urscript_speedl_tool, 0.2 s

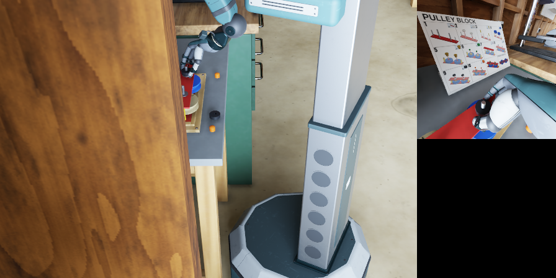R -124 898 1471, -48 82 -31, -45 7 89, 28, tips 15 17 124, 15 76 125, 7 44 74. Base. Camera 1847, -4 63 77, 100 6 0

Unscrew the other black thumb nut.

speedl(in_tool([0.000, 0.000, 0.000, 0.00, 0.00, 0.00]), a=5)
rq_move(200)
set_thumb([-0.001, 0.024, 0.000])
set_index([0.000, -0.023, 0.000])
set_middle([0.000, 0.000, 0.000])
set_base([0.000, 0.000, 0.00])
